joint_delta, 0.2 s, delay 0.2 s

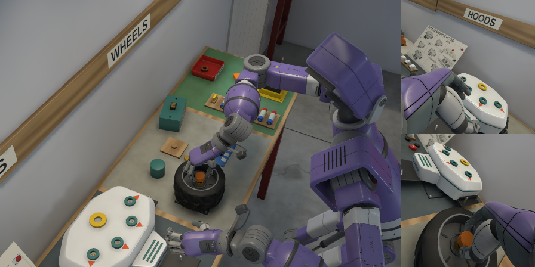R joints 108 18 -90 109 48 -78 73, 482 76 966, 0 0 -100, 93 36 0, 26, tips 14 26 124, 24 67 125, 6 66 125, -10 42 56. L joints -21 70 53 123 71 -40 78, 479 369 1091, 50 -65 -57, -79 -61 -1, 53, tips 15 -13 124, 21 -81 125, 4 -81 125, -13 -81 122. Torso joints 440. Base. Camera 369 1076 2149, 9 -71 -70, -98 -19 7

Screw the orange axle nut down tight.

R520318476335568183989485t502518495i499492498m500490496r500499501 L500500499499500501500499t500500500i500500500m500501500r500499500 B500500500
